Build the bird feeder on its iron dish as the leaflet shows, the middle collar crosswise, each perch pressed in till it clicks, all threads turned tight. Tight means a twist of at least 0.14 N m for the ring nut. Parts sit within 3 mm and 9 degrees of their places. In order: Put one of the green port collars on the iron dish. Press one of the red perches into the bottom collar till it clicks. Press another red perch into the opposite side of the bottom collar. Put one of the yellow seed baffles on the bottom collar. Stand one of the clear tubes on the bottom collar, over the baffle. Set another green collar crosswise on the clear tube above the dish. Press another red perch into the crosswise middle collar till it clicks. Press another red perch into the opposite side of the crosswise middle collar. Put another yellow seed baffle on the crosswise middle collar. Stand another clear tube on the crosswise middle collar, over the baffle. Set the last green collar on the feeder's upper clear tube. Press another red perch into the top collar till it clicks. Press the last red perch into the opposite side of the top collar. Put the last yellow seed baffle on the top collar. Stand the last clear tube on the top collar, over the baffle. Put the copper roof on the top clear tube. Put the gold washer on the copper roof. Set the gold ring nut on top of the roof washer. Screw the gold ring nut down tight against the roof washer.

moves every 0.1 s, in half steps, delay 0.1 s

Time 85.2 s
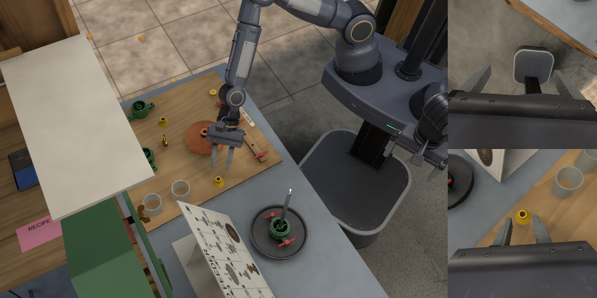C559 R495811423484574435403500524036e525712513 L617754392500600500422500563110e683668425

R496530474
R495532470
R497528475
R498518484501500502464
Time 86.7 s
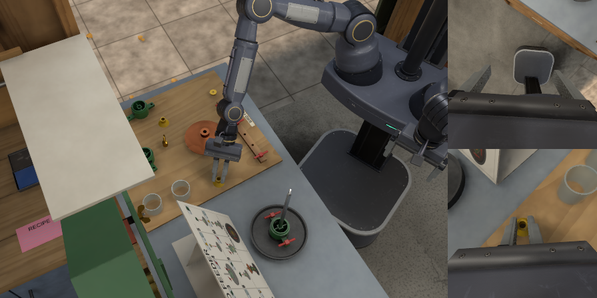C559 R494819415484574435403500524018e523719505 L616754391500600500422500563110e683668425

R517418487500498500500
R531406473500494500500
R543406462500492500500
R549408456500492500500
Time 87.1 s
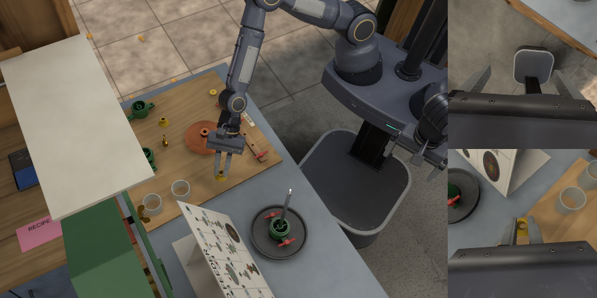C559 R497803412485574435402500522018e529707504 L617754392500600500422500563110e683668425

R551406453500492500500
R551410455500492500500e553444469
R552408452500492500500e555448471
R554406452500492500500
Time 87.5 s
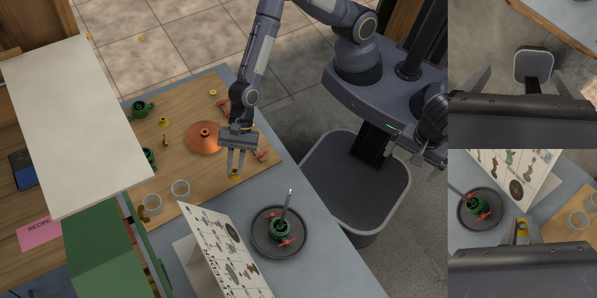C559 R506785403489574434401500517018e539693499 L617754391500600500422500563110e683668425

R552406452500492500500
R551408455500492500500
R552408452500492500500
R554408452500492500500
